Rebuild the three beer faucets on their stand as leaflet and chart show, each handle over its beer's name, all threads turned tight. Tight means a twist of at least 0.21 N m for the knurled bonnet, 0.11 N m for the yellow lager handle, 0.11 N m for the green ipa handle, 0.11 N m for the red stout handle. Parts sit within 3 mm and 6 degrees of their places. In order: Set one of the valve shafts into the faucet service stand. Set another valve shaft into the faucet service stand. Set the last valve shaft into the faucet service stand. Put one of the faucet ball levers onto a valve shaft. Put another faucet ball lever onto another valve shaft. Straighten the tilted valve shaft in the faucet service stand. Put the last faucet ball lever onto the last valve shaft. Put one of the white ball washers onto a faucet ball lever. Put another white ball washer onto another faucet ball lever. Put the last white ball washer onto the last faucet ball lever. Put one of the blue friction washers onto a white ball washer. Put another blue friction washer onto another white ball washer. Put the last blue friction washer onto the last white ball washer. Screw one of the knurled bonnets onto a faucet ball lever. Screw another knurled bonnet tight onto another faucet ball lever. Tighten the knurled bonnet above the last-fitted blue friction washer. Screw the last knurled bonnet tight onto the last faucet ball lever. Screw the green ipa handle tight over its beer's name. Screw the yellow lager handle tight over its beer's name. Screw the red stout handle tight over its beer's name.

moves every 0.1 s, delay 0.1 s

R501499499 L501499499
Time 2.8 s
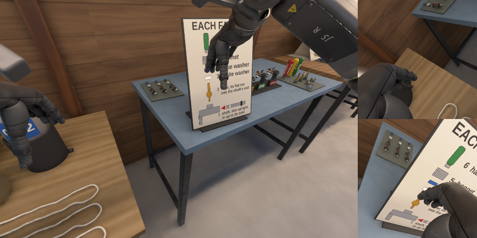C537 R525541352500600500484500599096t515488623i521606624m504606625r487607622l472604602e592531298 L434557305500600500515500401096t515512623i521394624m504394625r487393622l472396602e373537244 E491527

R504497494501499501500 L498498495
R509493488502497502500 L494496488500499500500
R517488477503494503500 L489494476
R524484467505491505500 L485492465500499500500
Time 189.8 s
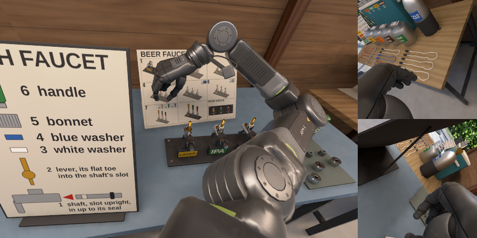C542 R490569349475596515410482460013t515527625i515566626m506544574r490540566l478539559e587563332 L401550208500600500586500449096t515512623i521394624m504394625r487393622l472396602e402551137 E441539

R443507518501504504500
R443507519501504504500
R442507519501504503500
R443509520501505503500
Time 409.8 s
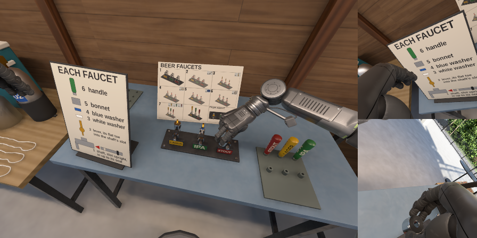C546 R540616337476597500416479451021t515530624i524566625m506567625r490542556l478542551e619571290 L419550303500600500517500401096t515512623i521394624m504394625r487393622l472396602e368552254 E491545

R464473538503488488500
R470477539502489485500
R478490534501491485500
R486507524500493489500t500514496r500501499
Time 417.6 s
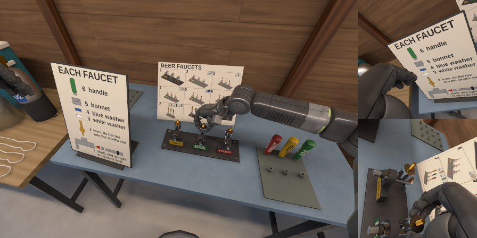C546 R525624356500600500430500571021t514530624i524566626m506567625r490541559l479540554e610570300 L419551303500600500517500401096t515512623i521394624m504394625r487393622l472396602e368552254 E491545

R500500499500554500500t502505499m500497499r500501498
R500500499501558500500t503508498i499494498m500495498l500501499
R500500498501555499500t502506499i499495499m500496499e461514524
R500500498500534499500t500502500i500498500m500499500
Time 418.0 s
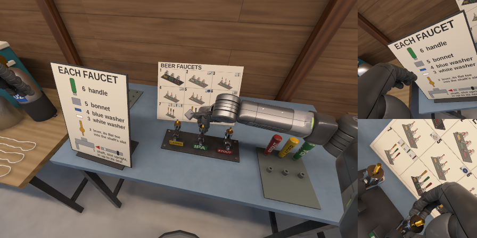C546 R525624357499600500493500600022t515529624i524565626m506566625r490542557l478541552e602576306 L419551303500600500517500401096t515512623i521394624m504394625r487393622l472396602e368552254 E491545

R501500498500506499500t499499500i500501500m500501500l500499501
R501500498499475499500t500499500m500501500r500499500
R502500498499453499500t500498500i500502500m500502500
R502499499499445500500t500497500i500502500m500502500
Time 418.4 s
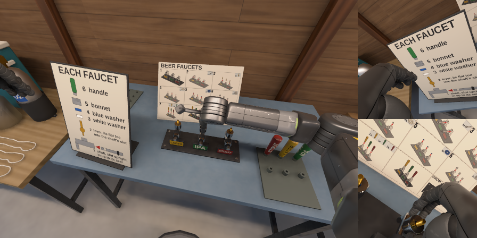C546 R525624356500600500509500600025t514528624i524567626m506568625r490542557l478541552e599577308 L419551303501600500517500401096t515512623i521394624m504394625r487393622l472396602e368552253 E491545

R502499499500446500500i500502500m500502500e527481483
R501499500500450501500
R501498500500454501500
R501498500500457501500t500499500m500499500r500500501
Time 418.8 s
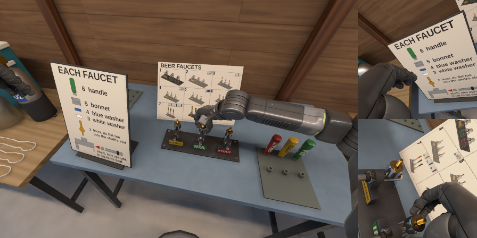C546 R525624356501600500441501581030t514525624i524570626m506571625r490541557l478541552e609570301 L419550303500600500517500401096t515512623i521394624m504394625r487393622l472396602e368552254 E491545

R501498501500458501500t501499500r500499502l501498502
R501499501500458501500r500499506l501498503
R500498501500458501500
R500498500500452500500e476516516
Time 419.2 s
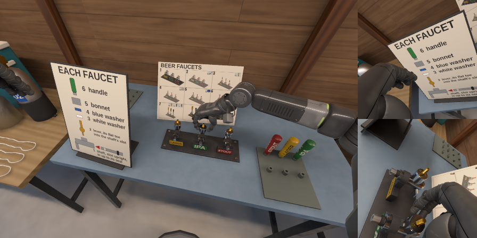C546 R525624357501600500406501535030t515524624i524570626m506570625r490540560l478539554e609569302 L419550303500600500517500401096t515512623i521394624m504394625r487393622l472396602e368552254 E491545

R500498500500445500500m501500500r500500502l500500502
R500499499499440500500r500500502
R500498500499440500500t500502500i500497500m500498500r500500503l500500504
R500498499500460500500t500503499i499497499
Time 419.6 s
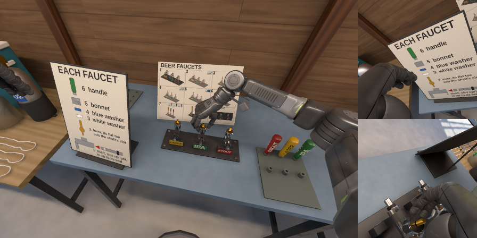C546 R525624357500600500406500466030t515524624i524570626m506570625r490540564l478539557e596574310 L419550303500600500517500401096t515512623i521394624m504394625r487393622l472396602e368552254 E491545

R501498499500488500500t501516496i499491498m500493498r500501500l501501501
R502500498500520499500t500501500i500498500m500499500r500501500l501500501
R502500498500544499500t501505499i500497499m500497499e537499479
R502500498500555500500t503522493i498488497m500489496r500500498l500500498
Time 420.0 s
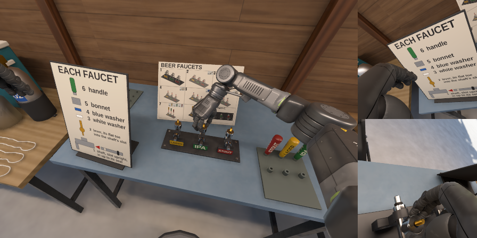C546 R525624357500600500417500444023t514528624i524566625m506566625r490540565l479539559e591574313 L419551303501600500517500401096t515512623i521394624m504394625r487393622l472396602e368552253 E491545

R501500498501557500500t506537483i497481493m499482492r500500497
R500500498501554500500t506536483i497481493m499481491l501500497
R500500498501548501500t506534485i497481493m499481492r500500497l501501497
R499500498500545501500t505529488i498483494m500484493
